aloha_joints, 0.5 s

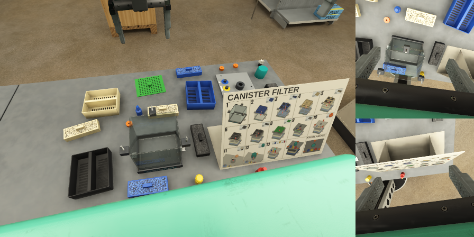R joints -3 124 16 103 126 -93 20, 456 -466 467, 0 0 -100, 0 -100 0, 110. L joints 108 15 -88 86 -73 98 -107, 568 -9 389, 0 0 -100, 0 -100 0, 110. Torso joints 655. Base. Camera 120 -10 634, 55 -11 -83, -19 -98 0
[1.894, 0.257, -1.532, 1.501, -1.265, 1.709, -1.870, 1.00, -0.057, 2.169, 0.285, 1.789, 2.199, -1.621, 0.340, 1.00, 0.655, 0.000, 0.000, 0.000]

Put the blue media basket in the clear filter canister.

[1.899, 0.272, -1.527, 1.526, -1.261, 1.709, -1.858, 1.00, -0.036, 2.169, 0.284, 1.807, 2.203, -1.628, 0.354, 1.00, 0.655, 0.036, -0.035, -0.026]
